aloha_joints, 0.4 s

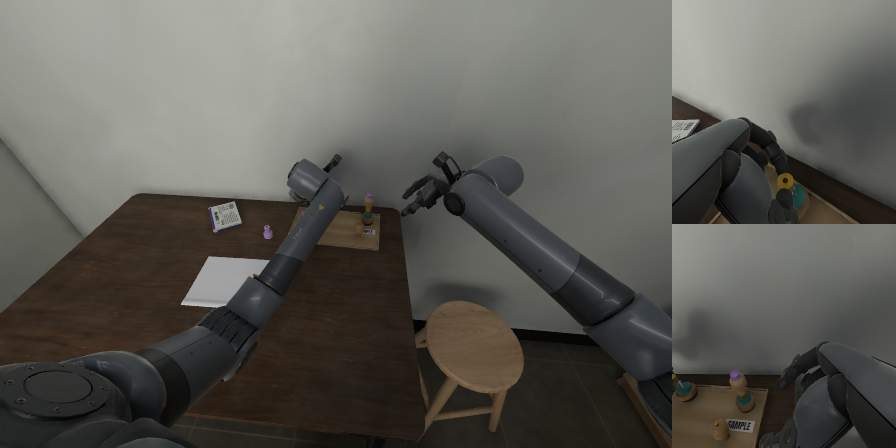R joints 59 31 -49 84 55 -54 69, 699 52 142, -9 62 -78, 100 3 -8, 31, tips 17 13 124, 26 79 125, 6 44 75, -13 40 67. L joints 32 14 -5 81 -10 -78 88, 724 311 65, 43 -25 -87, -39 -92 7, 5, tips 17 -30 107, 25 -58 109, 6 -44 68, -13 -42 61. Torso joints 539. Base. Head 21 41. Camera 129 30 552, 70 26 -66, 35 -94 0
[0.562, 0.252, -0.080, 1.409, -0.175, -1.360, 1.535, 0.05, 0.017, -0.030, 0.107, 0.025, -0.058, 0.109, 0.006, -0.044, 0.068, -0.013, -0.042, 0.061, 1.027, 0.537, -0.848, 1.465, 0.956, -0.951, 1.201, 0.33, 0.017, 0.013, 0.124, 0.026, 0.079, 0.125, 0.006, 0.044, 0.075, -0.013, 0.040, 0.067, 0.539, 0.000, 0.000, 0.000, 0.360, 0.722]

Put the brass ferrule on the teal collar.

[0.587, 0.250, -0.082, 1.373, -0.172, -1.351, 1.541, 0.01, 0.018, -0.032, 0.106, 0.025, -0.056, 0.108, 0.006, -0.044, 0.067, -0.013, -0.042, 0.061, 1.027, 0.537, -0.848, 1.466, 0.956, -0.951, 1.201, 0.33, 0.017, 0.013, 0.124, 0.026, 0.079, 0.125, 0.006, 0.043, 0.075, -0.013, 0.040, 0.066, 0.540, 0.000, 0.000, 0.000, 0.362, 0.720]
